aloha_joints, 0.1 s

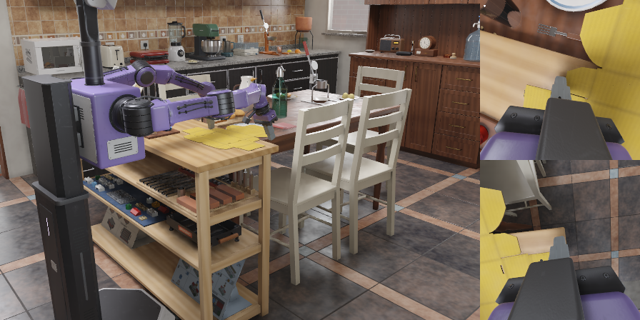R joints 93 15 80 44 -73 -81 54, 742 -167 44, 38 -6 -92, 1 -100 7, 0. L joints 109 -13 -13 44 13 -57 28, 734 231 18, 33 26 -91, 7 -96 -25, 0. Torso joints 672. Base. Camera -640 -1480 571, 64 70 -32, 74 -68 -1
[1.909, -0.227, -0.231, 0.771, 0.224, -0.994, 0.495, 0.00, 1.627, 0.256, 1.388, 0.775, -1.266, -1.406, 0.941, 0.00, 0.672, 0.000, 0.000, 0.000]

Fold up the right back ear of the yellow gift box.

[1.891, -0.285, -0.227, 0.729, 0.236, -1.041, 0.571, 0.00, 1.627, 0.257, 1.387, 0.777, -1.266, -1.407, 0.941, 0.00, 0.672, 0.000, 0.000, 0.000]
